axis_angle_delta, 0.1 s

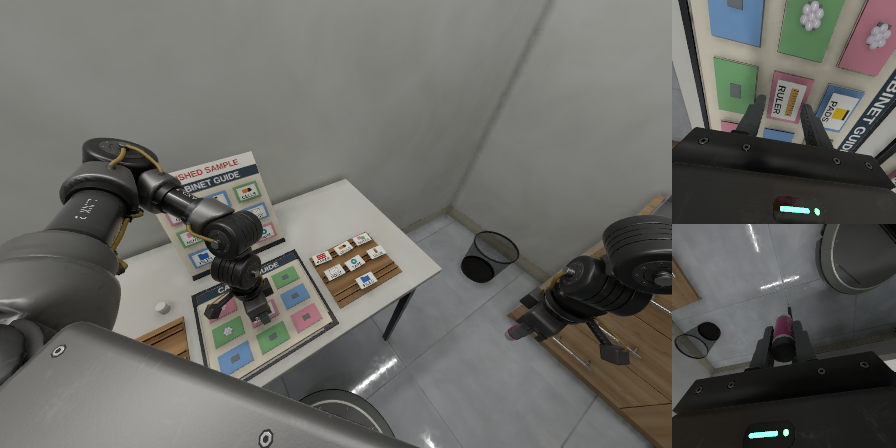R 410 -330 104, 0 0 -100, -71 71 0, 25. L 310 282 29, -1 -2 -100, 68 73 -2, 49. Base. Head 16 47. Camera 127 22 637, 66 19 -73, 28 -96 0

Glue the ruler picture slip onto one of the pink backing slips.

right position: 0.0 0.0 0.0; gripper: 0.0
left position: -1.2 -1.7 0.5; rotation: -0.93 0.35 0.11 5.2
base: 0.0 0.0 0.0
